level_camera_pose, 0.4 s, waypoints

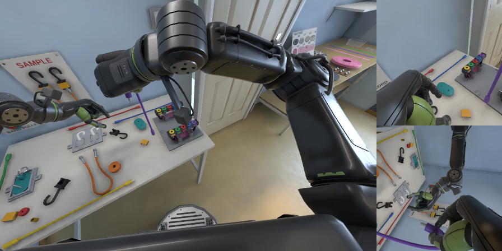R -161 190 284, -32 61 72, -91 1 -41, 2, tips 19 35 124, 16 60 125, 7 45 62, -10 43 56, -22 42 51. L -325 363 330, 45 89 7, 12 1 -99, 21, tips 15 -21 124, 15 -72 125, 6 -43 74, -10 -40 66, -21 -39 60. Base. Head -5 50. Camera 1387, 0 77 64, 100 0 0
R460548321468561572409501459002t500500500i500500500m500500500r500500500l500500500 L419591333545589507512501401021t500500500i500500500m500500500r500500500l500500500 B500500500 E500500

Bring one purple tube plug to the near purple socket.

R460557311462561569412501452000t499511497i502489496m500500501 L421607329541591505508501400021i499500500
